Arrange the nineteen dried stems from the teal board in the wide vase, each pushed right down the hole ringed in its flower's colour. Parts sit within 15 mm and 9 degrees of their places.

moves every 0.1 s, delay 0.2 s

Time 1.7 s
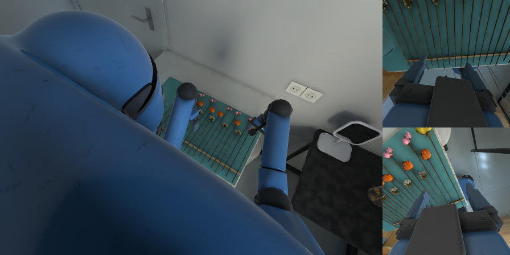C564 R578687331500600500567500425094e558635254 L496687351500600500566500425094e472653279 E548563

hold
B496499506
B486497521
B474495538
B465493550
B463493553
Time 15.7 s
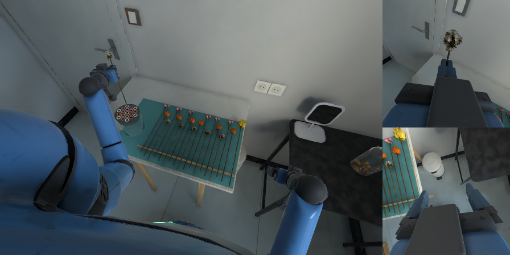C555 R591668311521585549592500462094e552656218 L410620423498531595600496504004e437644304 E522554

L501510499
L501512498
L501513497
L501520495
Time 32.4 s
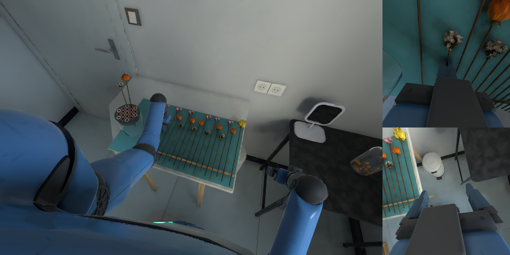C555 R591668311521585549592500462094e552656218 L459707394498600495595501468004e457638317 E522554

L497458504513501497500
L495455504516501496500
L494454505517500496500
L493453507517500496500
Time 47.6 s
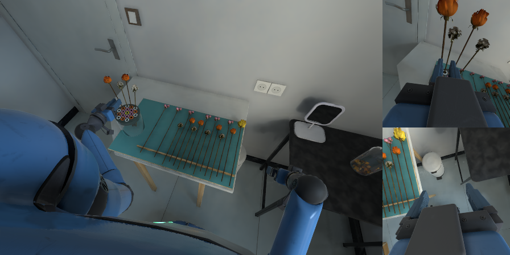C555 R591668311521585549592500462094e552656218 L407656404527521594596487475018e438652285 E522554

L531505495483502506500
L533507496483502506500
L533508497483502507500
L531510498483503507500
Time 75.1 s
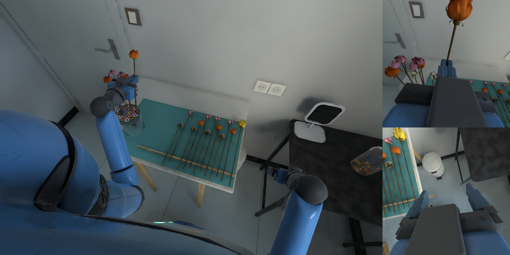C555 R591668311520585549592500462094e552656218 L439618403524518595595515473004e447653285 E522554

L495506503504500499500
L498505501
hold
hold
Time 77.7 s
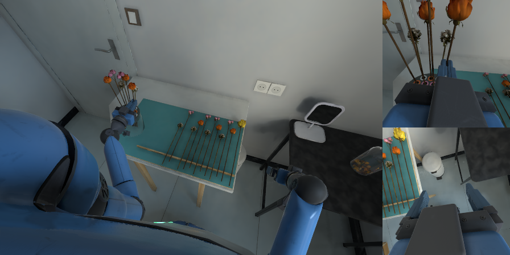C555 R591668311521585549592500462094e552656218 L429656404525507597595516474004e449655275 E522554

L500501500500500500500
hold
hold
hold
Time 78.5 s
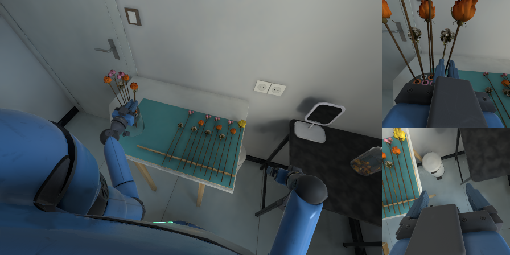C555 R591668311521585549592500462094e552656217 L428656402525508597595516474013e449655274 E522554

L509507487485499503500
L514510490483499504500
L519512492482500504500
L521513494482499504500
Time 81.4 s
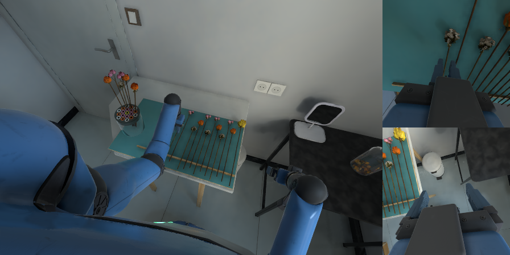C555 R591668311521585549592500462094e552656218 L479699387500600499595500468018e463643309 E522554

L501516499
L501516500501500500500
L500511500
L500505499
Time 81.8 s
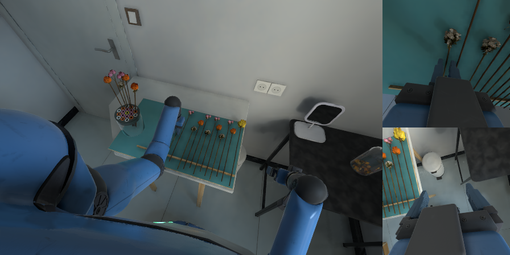C555 R591668311521585549592500462094e552656218 L479704387500600499595500468018e463643309 E522554

hold
hold
L500499500500500500482
hold
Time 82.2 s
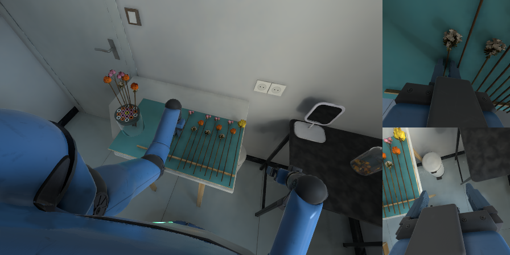C555 R591668311521585549592500462094e552656218 L479707387500600500595500468018e463643309 E522554

hold
hold
hold
hold
hold
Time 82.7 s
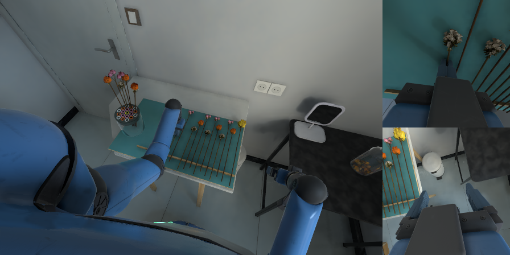C555 R591668311521585549592500462094e552656218 L479707387500600500595500468004e463643309 E522554

hold
L500490500501500500500
L498479500502500499500
L494469497506499497500
L489462494511498496500
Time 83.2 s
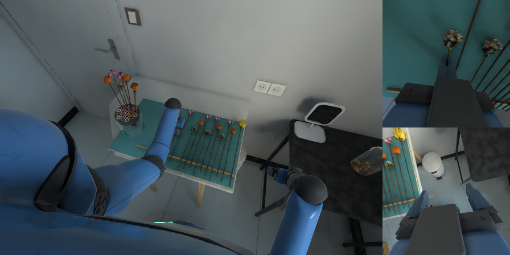C555 R591668311521585549592500462094e552656217 L479704387500600501595500468004e463644308 E522554

L482459492514498495500
L476458491515498494500
L473459491515498493500
L471460492516497493500
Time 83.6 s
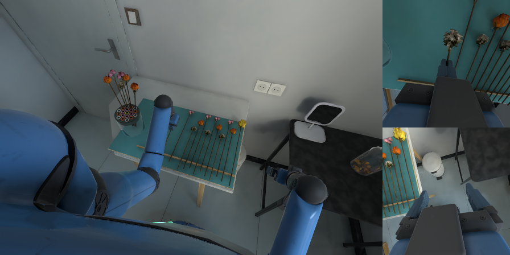C555 R591668311520585549592500462094e552656218 L473687384507598519595499470004e459649298 E522554

L469460494516497493500
L467461496516497493500
L466461497516498494500
L465461499516498494500
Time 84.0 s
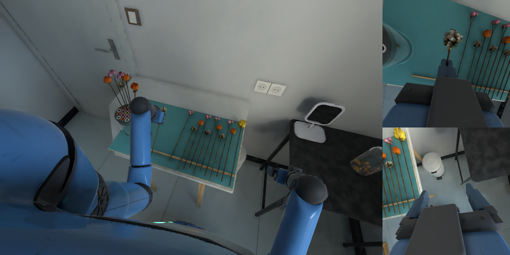C555 R591668311520585549592500462094e552656218 L460668381516589542596495473004e454653287 E522554

L464462501517497493500
L463462503517497493500
L462463505516497494500
L462463508516497494500
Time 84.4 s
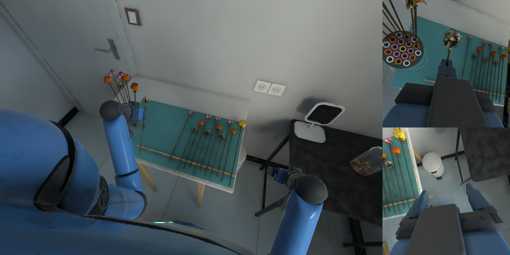C555 R591668311520585549592500462094e552656218 L444651381523573564596491475004e450654281 E522554

L462464510516498493500
L461466512516498493500
L459467515516497494500
L459469517516497494500
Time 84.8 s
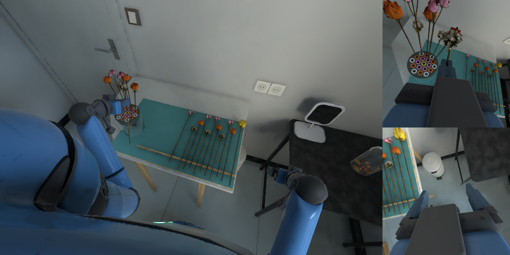C555 R591668311520585549592500462094e552656218 L427635385527553580596487476004e444653283 E522554

L459471520516497493500
L459474523516497493500
L460479526516497494500
L463485528516497494500
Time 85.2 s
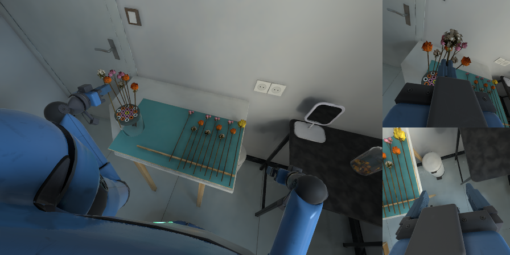C555 R591668311520585549592500462094e552656218 L409621393528529591596483476004e435650288 E522554

L471496528514497494500
L480505525511498496500
L491509516506498498500
L499510508502499499500
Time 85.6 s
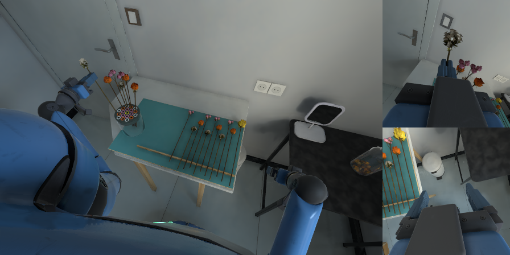C555 R591668311521585549592500462094e552656218 L394617405526505596595480475004e427646294 E522554

L503507502
hold
hold
hold
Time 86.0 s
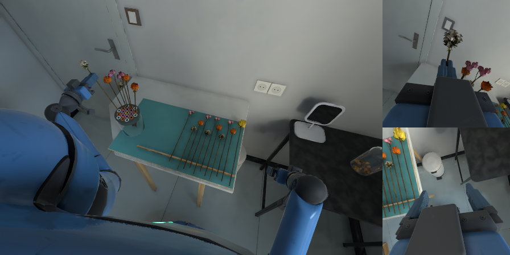C555 R591668311521585549592500462094e552656218 L392620409525501597595479475004e427646295 E522554

L502505501
L503510501
L503513500
L503514499
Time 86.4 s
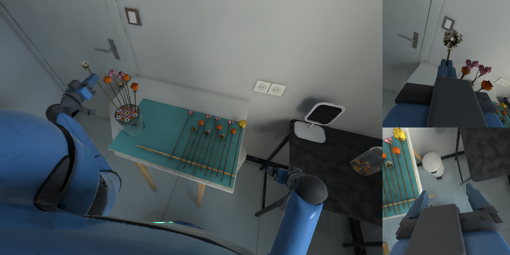C555 R591668311521585549592500462094e552656218 L393622409526502597595479475004e427646295 E522554

L504519499
L505526498
L507533497
L508537497
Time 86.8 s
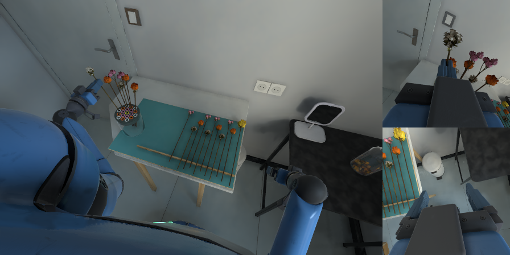C555 R591668311521585549592500462094e552656218 L395630409526502597595479475004e429647293 E522554

L508538498
L507536498
L506531497
L505525498
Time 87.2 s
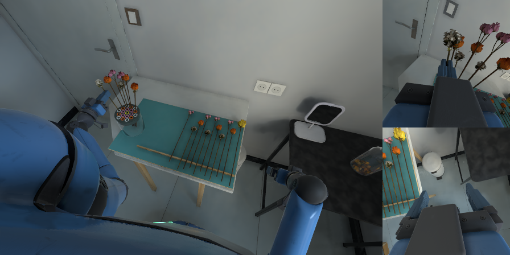C555 R591668311521585549592500462094e552656218 L398646407526501597595479475004e433650289 E522554

L504518499
L502510499
L501505499
hold
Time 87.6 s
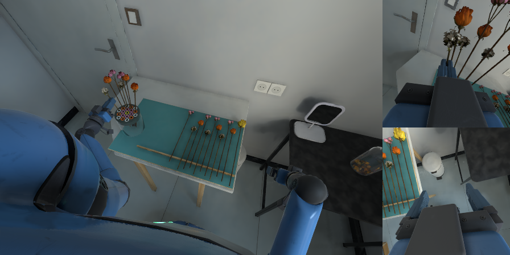C555 R591668311521585549592500462094e552656218 L400656407526501597595479475004e435650288 E522554

hold
hold
L500501500499500500510
L500501500499500500509
hold
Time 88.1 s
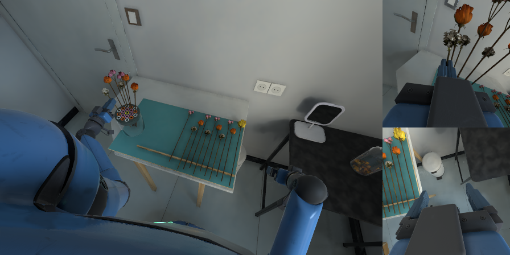C555 R591668311521585549592500462094e552656218 L400656407525501597595479475004e435651288 E522554

hold
hold
hold
L500499499500500500505
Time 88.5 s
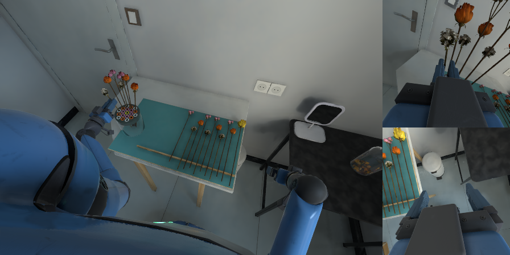C555 R591668311521585549592500462094e552656218 L400657407525502597595479476013e435651287 E522554

L498499490
L498500481498501501500
L507502478492502503500
L519504479487502505500
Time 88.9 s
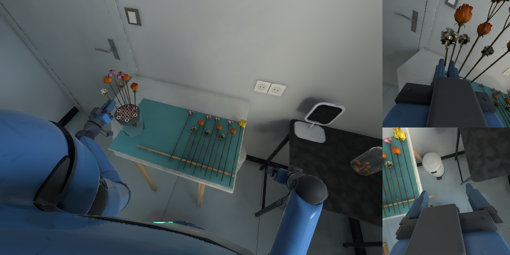C555 R591668311521585549592500462094e552656217 L400657403525502597595479476013e436651286 E522554

L530505482484502507500
L537506485483503507500
L541508488483503507500
L543509490483503507500
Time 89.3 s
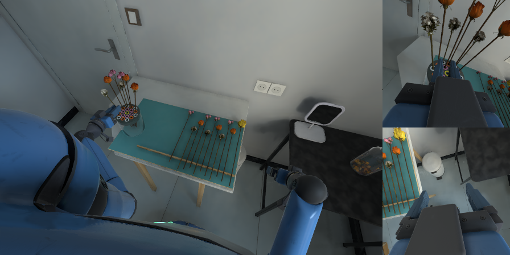C555 R591668311521585549592500462094e552656218 L409659395527524593596483477018e442654279 E522554

L544510491483503507500
L544511492482503507500
L544512494482503507500
L544513495482503507500
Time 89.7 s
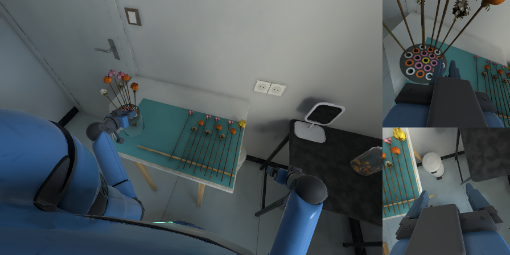C555 R591668311521585549592500462094e552656218 L429663390527551582596487477018e448655274 E522554

L544514496483503507500
L543515498483503507500
L542516499482503507500
L541516500482503507500
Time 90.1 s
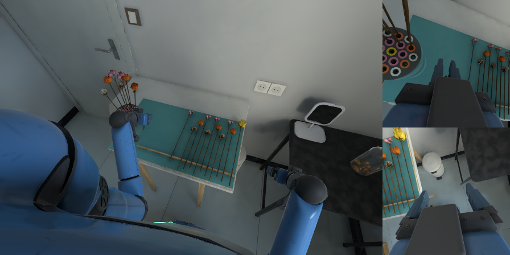C555 R591668311521585549592500462094e552656218 L448669388522574564597492476018e451655277 E522554

L540518502483503507500
L539519503483503507500
L538520503482503507500
L536521504482503507500
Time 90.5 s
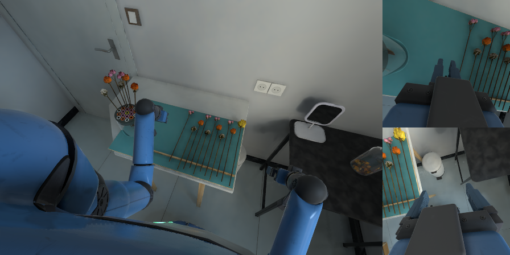C555 R591668311521585549592500462094e552656218 L467677388515590541596496474018e454653288 E522554

L533523504483503507500
L529525504483503506500
L522526503485502505500
L514524502489502504500
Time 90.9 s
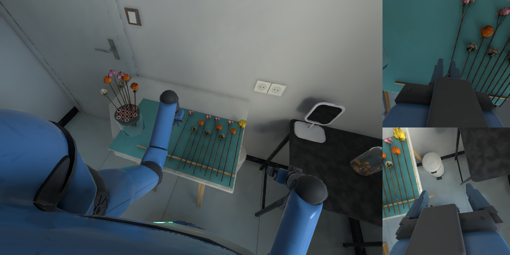C555 R591668311521585549592500462094e552656218 L482687390505599514595499470018e462646303 E522554

L506520501494501502500
L501515500
L500508499500500500500
hold
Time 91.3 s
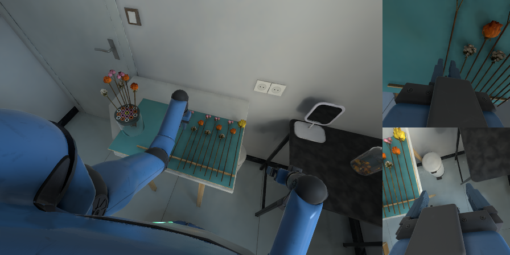C555 R591668311521585549592500462094e552656217 L487698391500600500595500468018e467640313 E522554

hold
hold
L500508500
L500516499500501500500
L501517499501501500500
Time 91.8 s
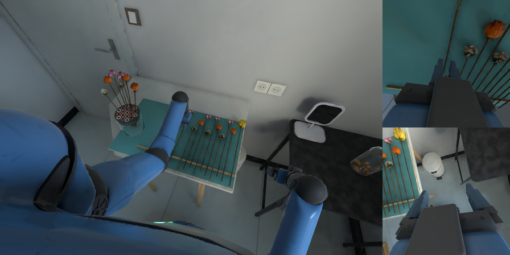C555 R591668311521585549592500462094e552656218 L488699391500600500595500468018e467640314 E522554

L501515500
L500509500
hold
hold
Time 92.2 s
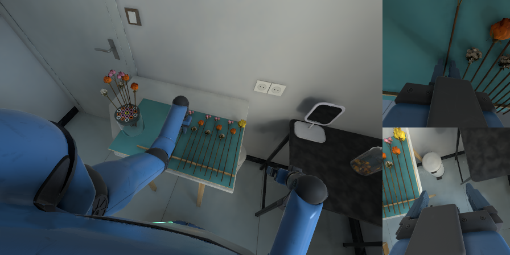C555 R591668311521585549592500462094e552656218 L488706391500600501595500468018e467640313 E522554

L500499499500500500482
hold
L500500500
hold
hold
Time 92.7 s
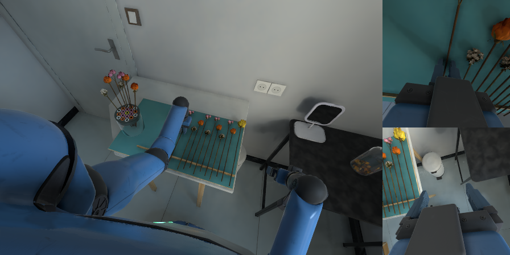C555 R591668311521585549592500462094e552656218 L488707391500600501595500468018e467640313 E522554

hold
hold
hold
L500489500501500500500
L499477501504500499500
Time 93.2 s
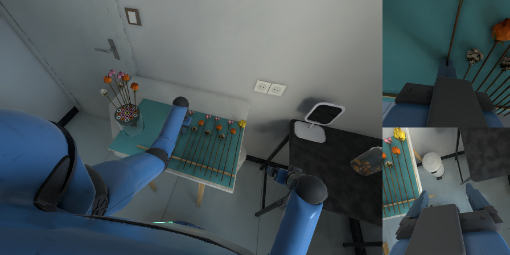C555 R591668311521585549592500462094e552656218 L488707391500600501595500468004e467640313 E522554

L494466501509500497500
L489458501513499495500
L483455500516498494500
L477455500517498494500
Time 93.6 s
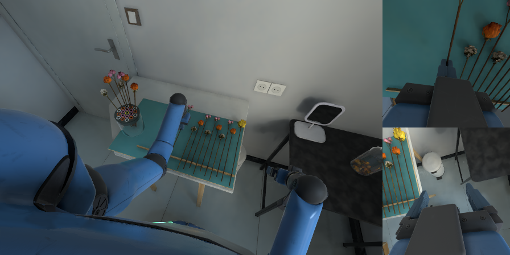C555 R591668311520585549592500462094e552656217 L486695391503599511595500468004e466643309 E522554

L474455499518499494500
L472456498518499494500
L469456497518498494500
L467456496518498494500
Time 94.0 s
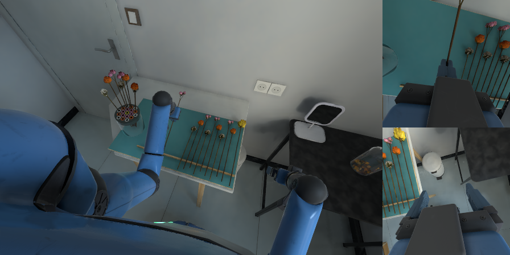C555 R591668311520585549592500462094e552656218 L476675391512592537595499470004e460649297 E522554

L465457496517499494500
L463458496517499494500
L462458496517498494500
L461459497517498494500
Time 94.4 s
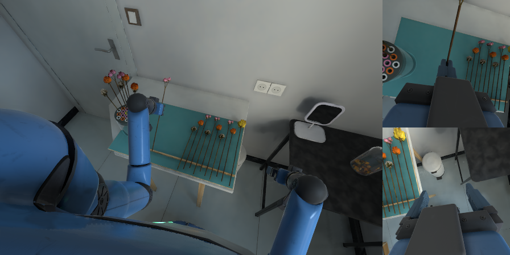C555 R591668311520585549592500462094e552656218 L461655389520578560596498472004e454653288 E522554

L460460499517498494500
L458462501517498495500
L457463503517498495500
L456464505518499494500
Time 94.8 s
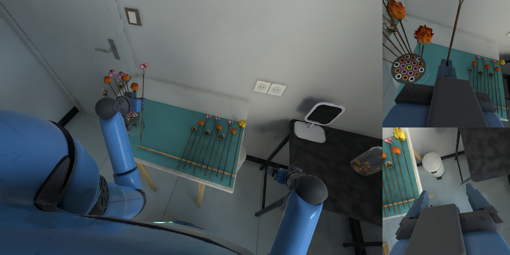C555 R591668311520585549592500462094e552656218 L444637388524558578596496473004e449654283 E522554

L455468509518499494500
L455471513518498494500
L455476518518498493500
L458481522518498494500
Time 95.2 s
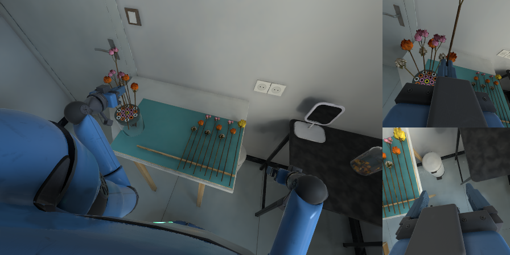C555 R591668311520585549592500462094e552656218 L424622391527532591596494474004e442653284 E522554

L466491524516498495500
L475501523513498496500
L486508517508498497500
L496511509
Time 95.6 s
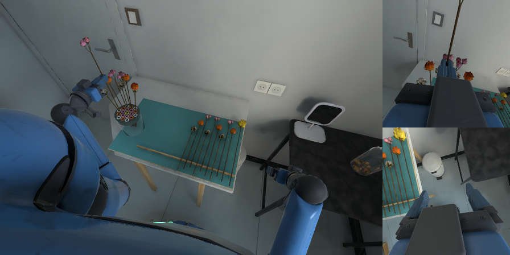C555 R591668311521585549592500462094e552656218 L407616401526506596596492474004e435650288 E522554

L501507503
L502502500500500500500
hold
hold
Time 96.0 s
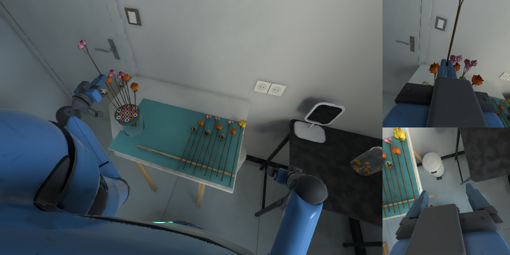C555 R591668311521585549592500462094e552656218 L405619405525501597596492475004e434650289 E522554

L501505501500501500500
L502510501
L502512500
L501514500
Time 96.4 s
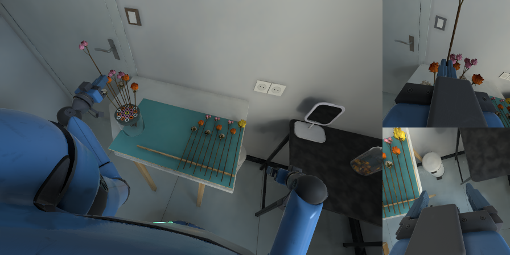C555 R591668311521585549592500462094e552656218 L405620405526501597596492474004e435650289 E522554

L502520499
L502526499
L502532499
L503537499
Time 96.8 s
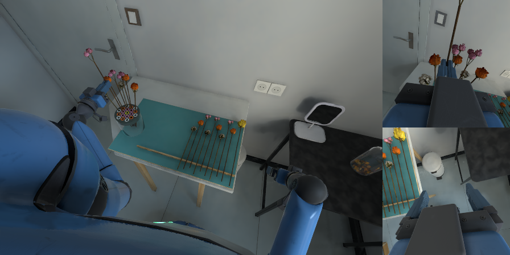C555 R591668311521585549592500462094e552656218 L406628405526501597596492474004e436651287 E522554

L504538499
L503537498
L503532498
L502524499
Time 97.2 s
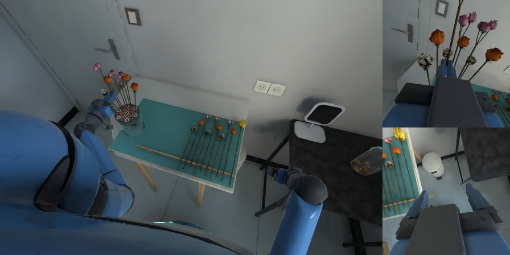C555 R591668311521585549592500462094e552656218 L407645404526500597596492474004e439652284 E522554

L501517500
L501511500
hold
L500501499
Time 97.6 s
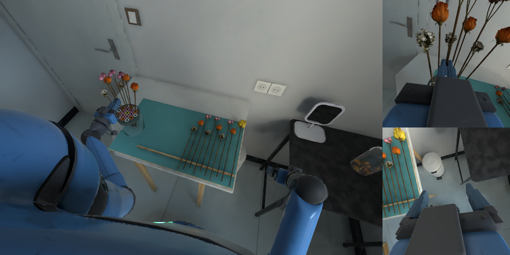C555 R591668311521585549592500462094e552656218 L408655404526500597596492474004e440653283 E522554

hold
L500501500
L500501500499500500510
L500501500499500500509
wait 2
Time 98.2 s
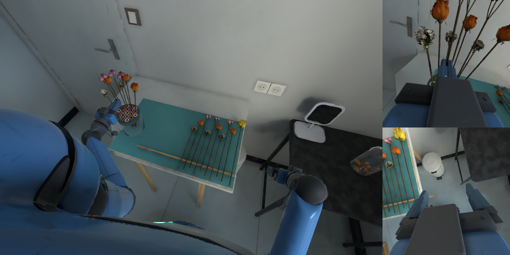C555 R591668311521585549592500462094e552656218 L408655404526500597596492474004e440653283 E522554

hold
hold
L500499498500500500505
L498499490
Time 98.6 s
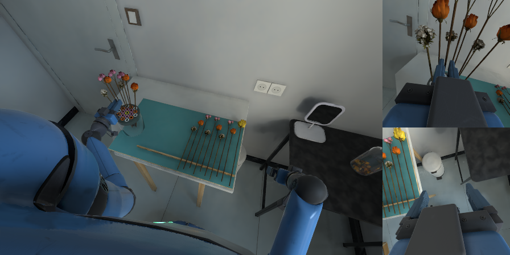C555 R591668311521585549592500462094e552656218 L408655404526501597596491474013e440653283 E522554

L500501482498500501500
L516505479493501502500
L535508479488501504500
L546510482486501505500
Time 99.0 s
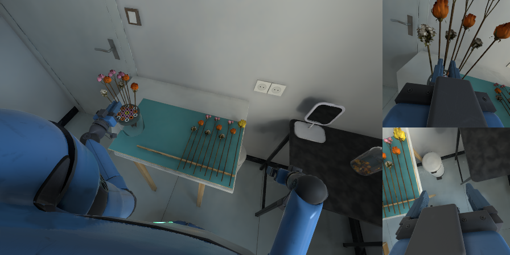C555 R591668311521585549592500462094e552656217 L408656400526502597596492475018e442653280 E522554

L551511485486501505500
L552512487487502505500
L552513488487502504500
L552513488487501504500
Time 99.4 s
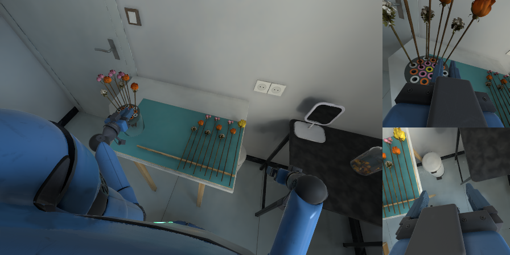C555 R591668311521585549592500462094e552656218 L426660392526524594597493475018e451656268 E522554

L551512488487501505500
L552512488486502505500
L552512488486502504500
L552512488486502504500
